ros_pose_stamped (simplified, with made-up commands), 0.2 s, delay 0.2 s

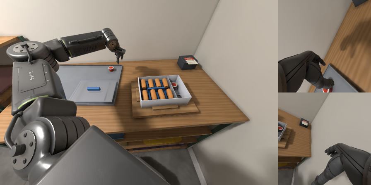R 398 -316 389, 0 0 -100, 100 0 0, 81, tips 13 -10 103, 18 89 104, 3 90 105, -11 90 102, -24 88 86. L 557 488 126, -2 17 -98, -97 -26 -3, 30, tips 13 -10 105, 12 -68 105, 5 -37 62, -9 -34 55, -18 -32 50. Base. Head 33 48. Camera 118 43 467, 56 36 -75, 54 -84 0
right_pose: {position: {x: 0.3984, y: -0.3158, z: 0.3893}, orientation: {x: -0.707, y: -0.707, z: 0.000, w: 0.001}}
right_gripper: {position: 0.0806}
right_thumb: {thumb_x: 0.0125, thumb_y: -0.0104, thumb_z: 0.1033}
right_index: {index_x: 0.0177, index_y: 0.0890, index_z: 0.1043}
right_middle: {middle_x: 0.0033, middle_y: 0.0896, middle_z: 0.1053}
right_ring: {ring_x: -0.0105, ring_y: 0.0899, ring_z: 0.1022}
right_little: {little_x: -0.0237, little_y: 0.0878, little_z: 0.0858}
left_pose: {position: {x: 0.5574, y: 0.4877, z: 0.1265}, orientation: {x: -0.792, y: 0.605, z: 0.060, w: 0.063}}
left_gripper: {position: 0.0303}
left_thumb: {thumb_x: 0.0127, thumb_y: -0.0095, thumb_z: 0.1045}
left_index: {index_x: 0.0124, index_y: -0.0681, index_z: 0.1055}
left_middle: {middle_x: 0.0052, middle_y: -0.0367, middle_z: 0.0623}
left_ring: {ring_x: -0.0086, ring_y: -0.0336, ring_z: 0.0554}
left_little: {little_x: -0.0176, little_y: -0.0325, little_z: 0.0496}
base: {forward: 0.0000, left: 0.0000, turn_left: 0.000}
head: {pan: 0.573, tilt: 0.844}

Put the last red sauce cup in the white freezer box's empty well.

right_pose: {position: {x: 0.3985, y: -0.3158, z: 0.3893}, orientation: {x: -0.707, y: -0.707, z: 0.001, w: 0.001}}
left_pose: {position: {x: 0.5464, y: 0.5831, z: 0.0866}, orientation: {x: -0.788, y: 0.610, z: 0.067, w: 0.056}}
left_gripper: {position: 0.0305}
left_thumb: {thumb_x: 0.0128, thumb_y: -0.0089, thumb_z: 0.1045}
left_index: {index_x: 0.0124, index_y: -0.0675, index_z: 0.1055}
left_middle: {middle_x: 0.0052, middle_y: -0.0362, middle_z: 0.0620}
left_ring: {ring_x: -0.0087, ring_y: -0.0336, ring_z: 0.0549}
left_little: {little_x: -0.0182, little_y: -0.0327, little_z: 0.0492}
base: {forward: 0.0001, left: 0.0000, turn_left: 0.000}
